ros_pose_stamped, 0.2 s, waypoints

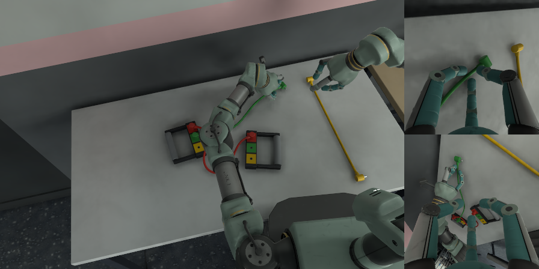R 569 -77 221, 26 36 -90, -95 -7 -30, 35, tips 0 -25 147, 22 13 147, -22 13 146. L 721 16 22, 35 -45 -82, 29 -78 55, 21, tips 0 19 146, 16 -9 146, -16 -9 146. Base. Camera -56 301 1044, 50 2 -86, -8 -99 -7
right_pose: {position: {x: 0.5690, y: -0.0770, z: 0.2207}, orientation: {x: -0.730, y: 0.644, z: 0.021, w: 0.227}}
right_gripper: {position: 0.0348}
right_thumb: {thumb_x: 0.0000, thumb_y: -0.0254, thumb_z: 0.1465}
right_index: {index_x: 0.0218, index_y: 0.0129, index_z: 0.1467}
right_middle: {middle_x: -0.0222, middle_y: 0.0126, middle_z: 0.1465}
left_pose: {position: {x: 0.7205, y: 0.0158, z: 0.0222}, orientation: {x: 0.934, y: 0.194, z: 0.132, w: 0.268}}
left_gripper: {position: 0.0208}
left_thumb: {thumb_x: 0.0000, thumb_y: 0.0191, thumb_z: 0.1457}
left_index: {index_x: 0.0158, index_y: -0.0091, index_z: 0.1455}
left_middle: {middle_x: -0.0156, middle_y: -0.0088, middle_z: 0.1458}
base: {forward: 0.0000, left: 0.0000, turn_left: 0.000}

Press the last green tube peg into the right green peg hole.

right_pose: {position: {x: 0.5687, y: -0.0771, z: 0.2208}, orientation: {x: -0.730, y: 0.644, z: 0.021, w: 0.227}}
right_gripper: {position: 0.0350}
right_thumb: {thumb_x: 0.0000, thumb_y: -0.0255, thumb_z: 0.1465}
right_index: {index_x: 0.0218, index_y: 0.0130, index_z: 0.1466}
right_middle: {middle_x: -0.0217, middle_y: 0.0123, middle_z: 0.1465}
left_pose: {position: {x: 0.7205, y: 0.0159, z: 0.0160}, orientation: {x: 0.934, y: 0.194, z: 0.132, w: 0.268}}
left_gripper: {position: 0.0149}
left_thumb: {thumb_x: 0.0000, thumb_y: 0.0157, thumb_z: 0.1463}
left_index: {index_x: 0.0135, index_y: -0.0077, index_z: 0.1462}
left_middle: {middle_x: -0.0125, middle_y: -0.0074, middle_z: 0.1463}
